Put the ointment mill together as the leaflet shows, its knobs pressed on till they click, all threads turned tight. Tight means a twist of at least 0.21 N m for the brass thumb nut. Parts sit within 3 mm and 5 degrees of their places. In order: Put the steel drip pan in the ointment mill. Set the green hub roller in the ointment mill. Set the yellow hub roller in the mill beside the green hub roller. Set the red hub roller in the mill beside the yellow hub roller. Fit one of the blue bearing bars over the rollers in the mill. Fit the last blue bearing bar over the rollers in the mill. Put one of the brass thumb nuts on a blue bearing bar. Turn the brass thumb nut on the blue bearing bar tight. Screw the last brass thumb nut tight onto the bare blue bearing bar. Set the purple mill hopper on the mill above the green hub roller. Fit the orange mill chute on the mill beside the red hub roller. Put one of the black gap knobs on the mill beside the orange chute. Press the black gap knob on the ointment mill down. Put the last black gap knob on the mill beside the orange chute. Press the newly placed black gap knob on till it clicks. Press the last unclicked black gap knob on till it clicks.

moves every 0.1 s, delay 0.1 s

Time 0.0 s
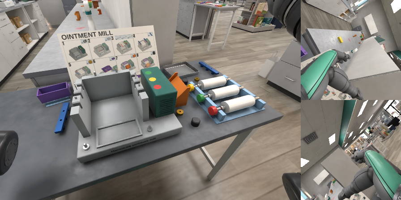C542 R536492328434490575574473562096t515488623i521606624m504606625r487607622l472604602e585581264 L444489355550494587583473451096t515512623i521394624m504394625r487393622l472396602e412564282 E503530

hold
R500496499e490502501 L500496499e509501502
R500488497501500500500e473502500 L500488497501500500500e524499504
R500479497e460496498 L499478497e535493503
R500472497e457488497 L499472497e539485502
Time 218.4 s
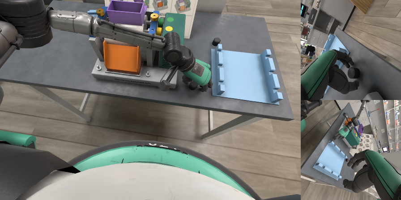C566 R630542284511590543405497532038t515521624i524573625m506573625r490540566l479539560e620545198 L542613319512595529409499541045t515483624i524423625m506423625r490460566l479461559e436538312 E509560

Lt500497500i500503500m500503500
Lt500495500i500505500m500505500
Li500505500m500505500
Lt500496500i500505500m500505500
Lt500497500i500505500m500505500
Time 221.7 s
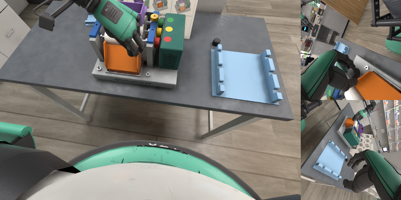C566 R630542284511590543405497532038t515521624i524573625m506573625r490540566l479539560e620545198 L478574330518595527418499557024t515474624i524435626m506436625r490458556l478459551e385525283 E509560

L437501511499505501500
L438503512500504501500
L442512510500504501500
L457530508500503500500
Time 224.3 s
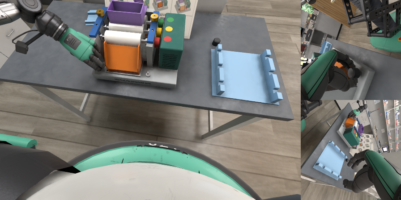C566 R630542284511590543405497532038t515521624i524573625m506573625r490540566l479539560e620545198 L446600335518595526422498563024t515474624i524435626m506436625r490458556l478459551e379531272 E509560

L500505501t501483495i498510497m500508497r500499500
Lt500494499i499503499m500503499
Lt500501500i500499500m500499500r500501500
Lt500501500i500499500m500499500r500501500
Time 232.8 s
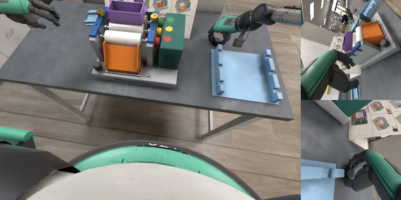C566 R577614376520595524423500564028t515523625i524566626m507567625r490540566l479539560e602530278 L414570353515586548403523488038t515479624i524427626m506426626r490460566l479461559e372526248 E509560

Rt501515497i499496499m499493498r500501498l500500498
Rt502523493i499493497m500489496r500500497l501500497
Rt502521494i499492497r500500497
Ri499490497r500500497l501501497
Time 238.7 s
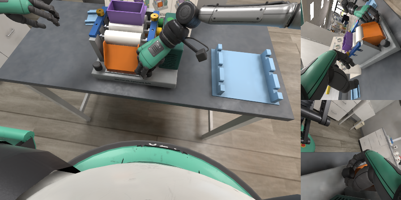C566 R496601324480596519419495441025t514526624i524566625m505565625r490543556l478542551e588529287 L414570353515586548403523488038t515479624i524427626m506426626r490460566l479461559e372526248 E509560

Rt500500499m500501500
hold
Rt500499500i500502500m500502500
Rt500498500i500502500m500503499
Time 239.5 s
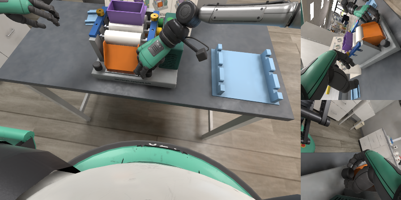C566 R496599324480596519419495441033t513522624i524570625m505570625r490543556l478542551e588526287 L414570353515586548403523488038t515479624i524427626m506426626r490460566l479461559e372526248 E509560

R495485495t501498500i500503500m501503500r500499504l501498505
R490491491r500499503l501499504
R487497489r500497504l501498504
R489504491r500498504l501499503
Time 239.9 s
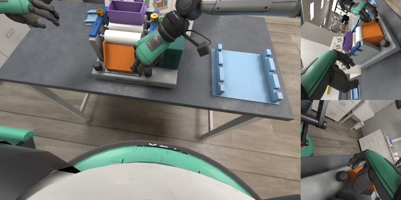C566 R493594322480596519419495441037t514521624i524573625m506573625r490542560l478540555e588524288 L414570353515586548403523488038t515479624i524427626m506426626r490460566l479461559e372526248 E509560

R494508495t501500501
R498510498r500500502l500500502
R500512499r500500502
R500516500l500500501
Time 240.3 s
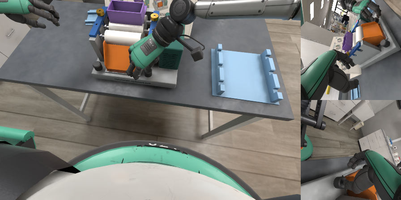C566 R491596320481596520419496442039t513520624i524573625m506573625r490540564l479538558e587525289 L414570354515586548403523488038t515479624i524427626m506426626r490460566l479461559e372526249 E509560

R500519500r500500502l500501501
R500519501498499500500t504501501e496508502
Rt505502501
Rt507502501
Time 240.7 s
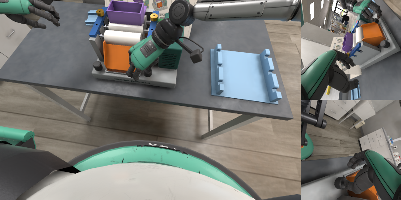C566 R491596320482596521419498442039t511520624i524573625m506573625r490540566l478539559e586524290 L414570354515586548403523488038t515479624i524427626m506426626r490460566l479461559e371526249 E509560

Rl501500500
R499516502t508502501
R499508501t508502502
R499499501t509502502
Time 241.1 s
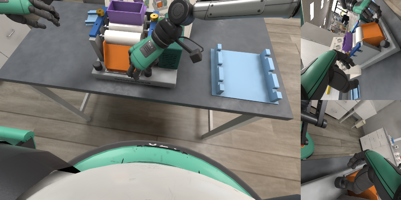C566 R491596320483596521419498442038t512520624i524573625m506573625r490540566l479539559e586523289 L414570354515586548403523488038t515479624i524427626m506426626r490460566l479461559e372526249 E509560

R499491501
R500486500
R501487499t500500499
Rt496499499
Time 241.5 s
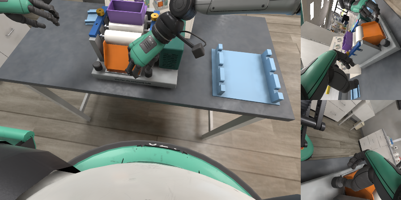C566 R491592320481596519419496441036t520522625i524573625m506573625r490540566l479539559e587523288 L414570353515586548403523488038t515479624i524427626m506426626r490460566l479461559e372526248 E509560

Rt495498499
hold
hold
Rt499500500
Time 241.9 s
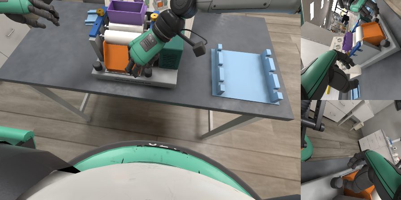C566 R491592320481596518419495441038t516520624i524573625m506573625r490540566l479539559e587523288 L414570353515586548403523488038t515479624i524427626m506426626r490460566l479461559e372526248 E509560

R502493500500501500500t499497500i500503500m500503500 Lt500503500i500497499m500498499
R506482500500502501500e508488495
R517472502501506502500t500495500i500505500m500505500 Lt500505500i500495500m500496500
R533469504501512504500 Lt500504500m500496500
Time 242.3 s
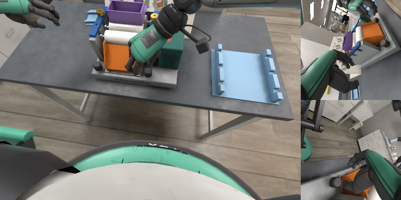C566 R494585320480596520417495444044t515517624i524576625m506576625r490540566l479539559e591519286 L414570353515586548403523488043t515482624i524424625m506424625r490460566l479461559e372526248 E509560

R545469505501516506500t500495500i500505500m500505500 Lt500505500i500495500m500495500
R550470506501518507500t500496500i500504500e546491460 Lt500504500i500496500m500496500
R552475506501519507500t500496500i500504500m500504500e542492456 Lt500504500i500496500m500496500
R553481506502520507500t500496500i500504500m500504500 L500500500t500505500i500496500m500496500e499501500
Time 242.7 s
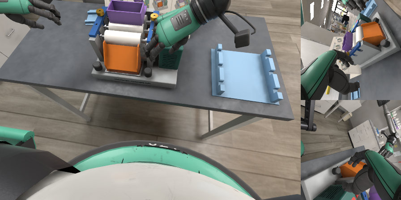C566 R513574323478594527407488466054t515512624i524581625m506581625r490540566l479539559e609516270 L414570353515586548403523488054t515487624i524419625m506419625r490460566l479461559e372526248 E509560

R555488506502520506500t500496500i500504500m500504500 Li500496500m500496500e500502500
R557495506501520506500t500495500i500505500m500505500 Lt500505500i500495500m500495500
R557496508502521507500
R557500507502521507500t500495500i500505500m500505500 Lt500505500i500495500m500495500
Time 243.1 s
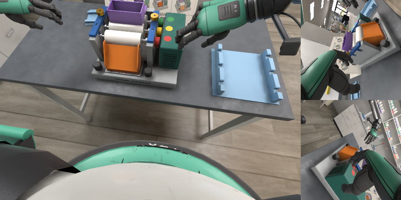C566 R536570326478591536402479494065t515507624i524587625m506587625r490540566l479539559e622519248 L414570353515586548403523488065t515493624i524413625m506413625r490460566l479461559e372526248 E509560

R557500507502521507500
R556499507501521507500t500495500i500505500m500505500 Lt500506500i500495500m500495500
R550500506501518506500
R540500505501515505500
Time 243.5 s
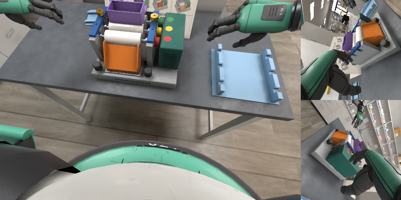C566 R558570329481588544407469521075t515502624i524592625m506592625r490540566l479539559e627525230 L414570353515586548403523488076t515498624i524408625m506408625r490460566l479461559e372526248 E509560

R526500503501510503500
hold
hold
hold
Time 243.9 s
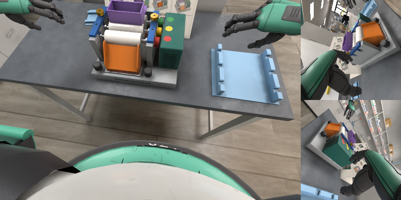C566 R565570329482587546410466529077t515501624i524593625m506593625r490540566l479539559e627526226 L414570353515586548403523488077t515499624i524407625m506407625r490460566l479461559e372526248 E509560

R500500500
L506500496499504502500t500497500i500501500m500501500
L517501489499511504500t501489500i499505500m500505500r500500498l500500499
L527502483498517506500t500495500i500505500r500501500l500500501
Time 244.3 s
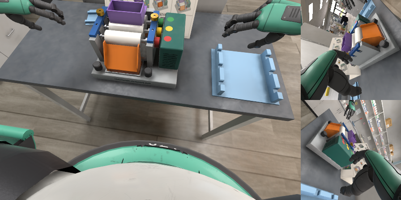C566 R565570329482587546410467528077t515501624i524593625m506593625r490540566l479539559e627526226 L417570352516587546402521495072t515496624i524409625m506409625r490460566l479461559e372526249 E509560

L531503480498520507500t500493500m500504500r500500499l501500500
L533503480498522508500t500499500r500500501l500500501
L533503480498522508500t500496500i500502500m500502500
L533503480497522508500t500491500i500505500m500505500r500500499l500500498
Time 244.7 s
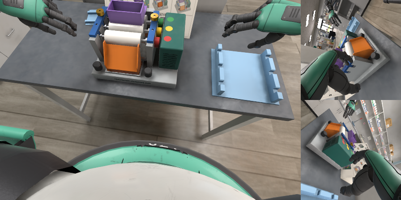C566 R565570329482587546410467528077t515501624i524593625m506593625r490540566l479539559e627526226 L430571343519590539403510523063t515490624i524413625m506413625r490460566l479461560e373526254 E509560

L533503479497521507500t500498500r499500500l501500500
L532503480498521507500t500498500i500505500m500505500
L532505480498521507500t500499500i500501500m500501500r500500501l500500501
L528511483498519507500t500492500i500503500m500503500r500500499l500500499
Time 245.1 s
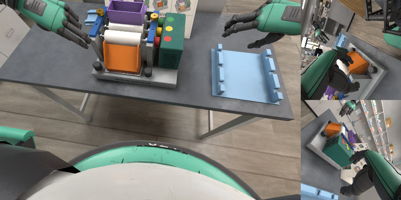C566 R565570329482587546410467528077t515501624i524593625m506593625r490540566l479539559e627526226 L446574334519594529416501554053t515485624i524418625m506418625r490460566l479461559e375526263 E509560

L523519486498514505500t500497500i500504500m500504500r501500500l500500501
L515528490498509503500t500497500i500505500m500505500l500500501
L507534495499505501500t500499500i500505500m500505500r500500501l500500501
L502536499t500498500i500505500m500505500e502502506
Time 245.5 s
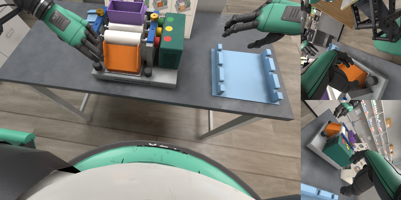C566 R565570329482587546410467528077t515501624i524593625m506593625r490540566l479539559e627526226 L451584330518595525423498563044t515481624i524423625m506423625r490460566l479461560e377528269 E509560

L500534500t500496500i500503500m500502500r499500500l500500499
L500527500t501488498i499506499m500505499r500500497l500500497
R500500500 L500520499t500498500i500502500m500501500r500499500l500500499
L500514500t500503500i501500500r500500501l500500501
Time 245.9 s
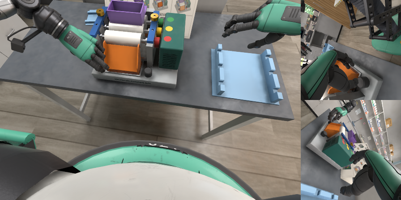C566 R565570329482587546410467528077t515501624i524593625m506593625r490540566l479539559e627526226 L451596330519595525423498563030t516473624i523429625m506428625r490460564l478461558e378529271 E509560

L500512500i500498501
L500515500t500507501i500499500
L499519501t501508502
L499521502t502508502
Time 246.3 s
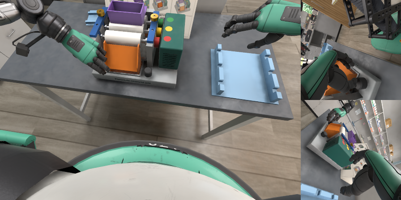C566 R565570330482587547410467528077t515501624i524593625m506593625r490540566l479539559e627526227 L451597331518594527423496563034t511476622i524427625m506427625r490460566l478461560e378529272 E509560

Lt505509503
Lt509508503
hold
Lt514505503
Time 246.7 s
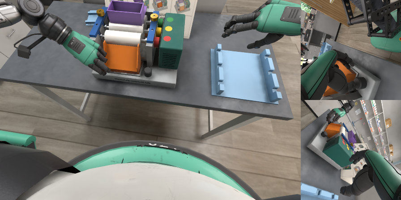C566 R565570330482587547410466528077t515501624i524593625m506593625r490540566l479539559e627526227 L451598331517594529423495563040t504482623i524427625m506427625r490460566l478461560e377529271 E509560

L499510502t516503503
L499500501t519500503
L499487500t522495502
L498481498t522493501
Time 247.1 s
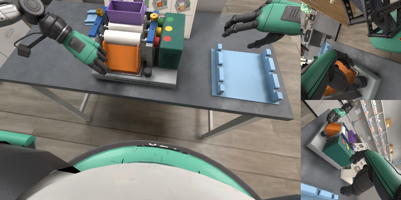C566 R565570329482587546410467528077t515501624i524593625m506593625r490540566l479539559e627525225 L451597330518595527423496564046t513488626i524427625m506427625r490460566l478461560e378529270 E509560

L499482497t516491499
Lt499495499
Lt490498499
L500500501t489500499
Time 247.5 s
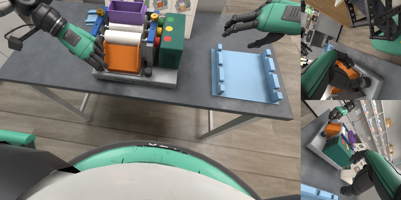C566 R565570329482587546410467528077t515501624i524593625m506593625r490540566l479539559e627526226 L451592330518595526423498563038t522480625i524427625m506427625r490460566l478461560e378529270 E509560

hold
L499492500t497503500i500497500m500497500
L500477499
L496463502500497500500t499505500i500495500m500495500
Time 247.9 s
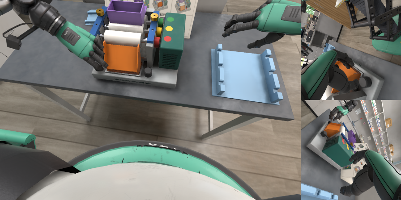C566 R565570329482587546410467528077t515501624i524593625m506593625r490540566l479539559e627526226 L451588330519595525423498563042t515481624i524425625m506425625r490460566l478461560e377528269 E509560

L489454507501493498500
L478459514502486495500t500505500i500496500m500496500
L466474520502479492500t500504500i500496500m500496500
L459488525502473490500t500504500i500496500m500496500
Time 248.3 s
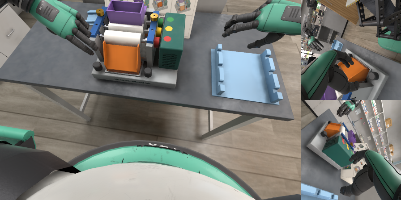C566 R565570329482587546410467528077t515501624i524593625m506593625r490540566l479539559e627526226 L443573335520593531412502548052t515487624i524420625m506420625r490460566l478461560e374526262 E509560

L456495527502472490500t500504500i500496500m500496500
L456497527503472490500t500504500i500496500m500496500
L457497526503472491500t500505500i500495500m500495500
L461497524503473491500
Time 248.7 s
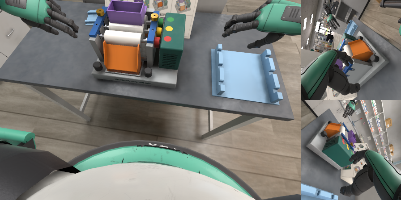C566 R565570329482587546410467528077t515501624i524593625m506593625r490540566l479539559e627526226 L425571347518589541402515511062t515491624i524415625m506415625r490460566l478461560e372526252 E509560

L467497521502477492500t500505500i500495500m500495500e498503487
Re501498500 L476498514502484495500
L489499507
hold
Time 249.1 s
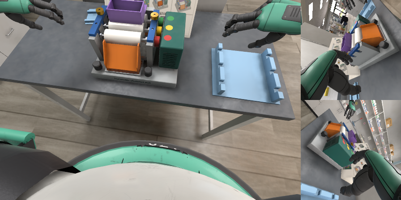C566 R565569329482587547410467528077t515501624i524593625m506593625r490540566l479539559e627525226 L414570353515587548403523488071t515496624i524410625m506410625r490460566l478461560e372525248 E509560

hold
hold
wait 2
R500499501
hold
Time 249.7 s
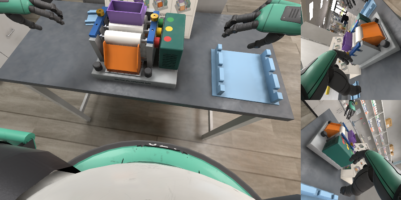C566 R565570329482587546410467528077t515501624i524593625m506593625r490540566l479539559e627525226 L414570353515587548403523489071t515496624i524410625m506410625r490460566l478461560e372525248 E509560

L501500499
hold
hold
hold
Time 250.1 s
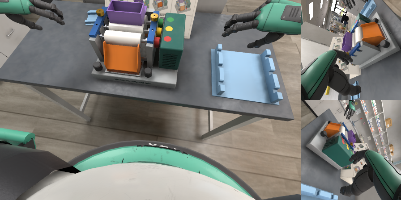C566 R565570330482587546410467528077t515501624i524593625m506593625r490540566l479539559e627525226 L415570353515587548403523489071t515496624i524410625m506410625r490460566l478461560e372525248 E509560

hold
hold
hold
hold
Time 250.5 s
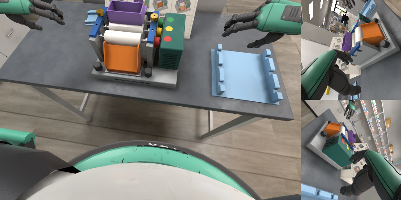C566 R565570330482587546410467528077t515501624i524593625m506593625r490540566l479539559e627525226 L415570353515587548403523489071t515496624i524410625m506410625r490460566l478461560e372525248 E509560

hold
hold
hold
hold
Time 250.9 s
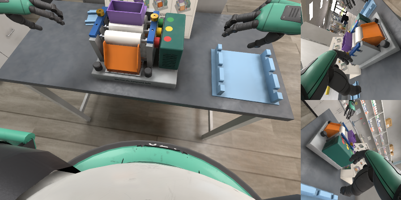C566 R565570330482587546410467528077t515501624i524593625m506593625r490540566l479539559e627525226 L415570353515587548403523489071t515496624i524410625m506410625r490460566l478461560e372525248 E509560

done
